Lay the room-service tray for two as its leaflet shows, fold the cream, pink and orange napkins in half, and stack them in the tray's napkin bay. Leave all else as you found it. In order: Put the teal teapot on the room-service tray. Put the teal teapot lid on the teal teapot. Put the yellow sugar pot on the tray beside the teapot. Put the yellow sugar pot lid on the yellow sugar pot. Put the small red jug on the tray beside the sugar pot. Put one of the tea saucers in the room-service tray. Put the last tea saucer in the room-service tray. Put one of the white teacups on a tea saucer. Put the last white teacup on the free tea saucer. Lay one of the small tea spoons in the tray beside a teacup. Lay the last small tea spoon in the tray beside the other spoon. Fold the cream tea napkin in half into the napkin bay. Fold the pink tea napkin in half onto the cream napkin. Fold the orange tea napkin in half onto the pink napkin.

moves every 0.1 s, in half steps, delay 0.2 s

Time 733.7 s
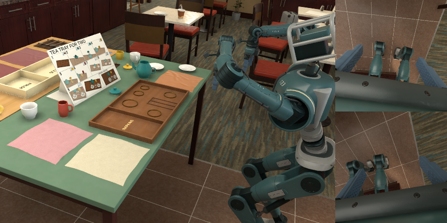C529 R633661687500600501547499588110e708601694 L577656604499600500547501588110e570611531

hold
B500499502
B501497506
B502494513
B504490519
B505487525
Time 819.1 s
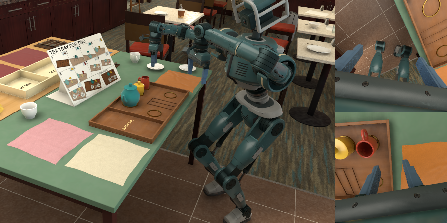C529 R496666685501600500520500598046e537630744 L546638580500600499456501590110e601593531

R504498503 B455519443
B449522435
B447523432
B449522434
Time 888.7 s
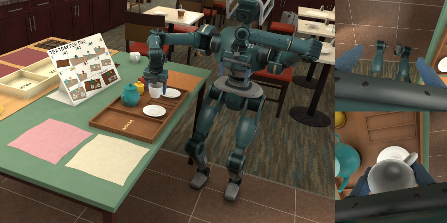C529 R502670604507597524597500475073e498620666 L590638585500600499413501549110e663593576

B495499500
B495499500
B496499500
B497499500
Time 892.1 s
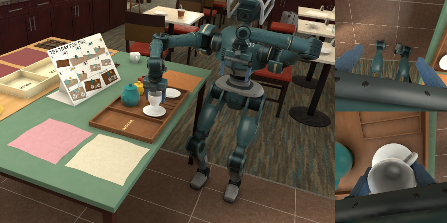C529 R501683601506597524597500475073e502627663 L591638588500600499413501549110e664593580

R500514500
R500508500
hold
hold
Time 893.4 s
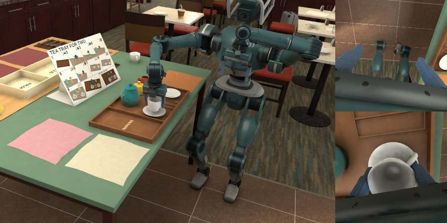C529 R501688601506597523597500475073e502629663 L591638588500600499413501549110e664593580

R500508500
R500506500
R500504500
R500504500
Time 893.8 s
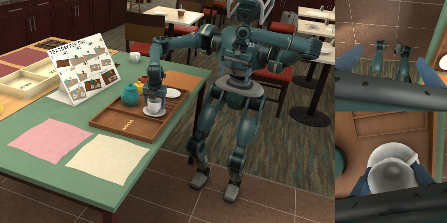C529 R501691601506597524597500475073e502630663 L591638588500600499413501549110e664593580

R500506500
R500506500
R500504500
R500504500
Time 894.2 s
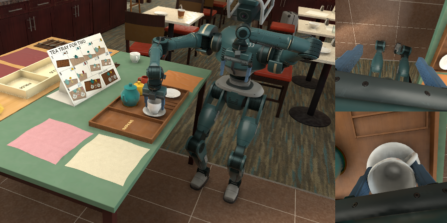C529 R501692601506597523597500475073e502630663 L591638588500600499413501549110e664593580

R502504500
R502506500
hold
R500500500
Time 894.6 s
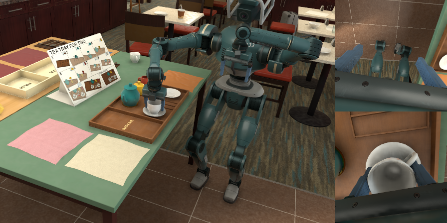C529 R501693601506597523597500475073e502631663 L591638588500600499413501549110e664593580

hold
hold
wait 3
R500500500500500500525
hold
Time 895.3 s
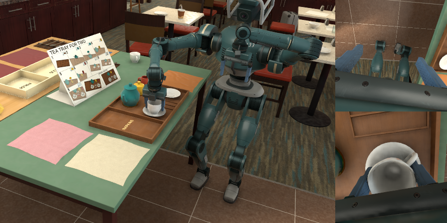C529 R501693601506597523597500475073e502631663 L591638588500600499413501549110e664593580

hold
hold
hold
hold
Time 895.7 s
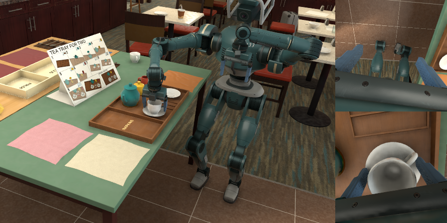C529 R501693601506597523597500475098e502631663 L591638588500600499413501549110e664593580

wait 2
R500490498
R500476498
R499456496
R499440496
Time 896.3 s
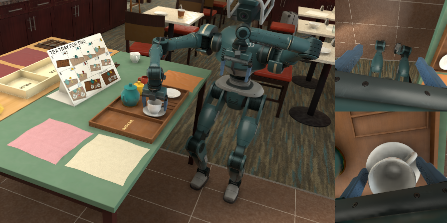C529 R501691601506597523597500475098e502630663 L591638588500600499413501549110e664593580

R498424500
R500418510
R502438541498498500500
R504466572494494501500
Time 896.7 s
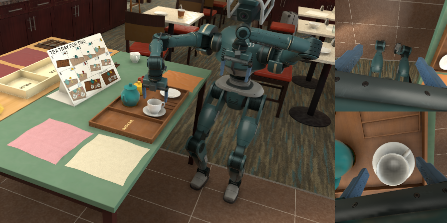C529 R501675601506597523597500475098e502623664 L591638588500600499413501549110e664593580

R504486591492492500500
R506496595492492500500
R506502595492492500500
R506502595492492500500
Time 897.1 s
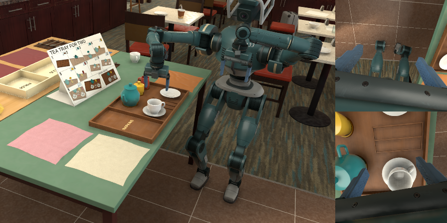C529 R502670619504598518598500480098e492621684 L591638588500600500413501549110e664593580

R507500597492492500500
R507500597492492500500
R508502595494492501500
R506502595494490501500
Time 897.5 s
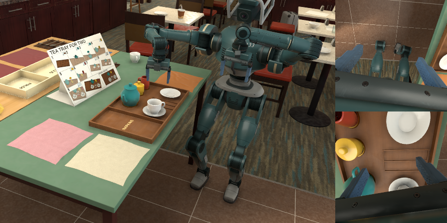C529 R503670640502599511599500486098e489623708 L591638588500600500413501549110e664593580

R501502596492490500500
R495502597492492500500
R485500595494492499500
R475500593496490499500
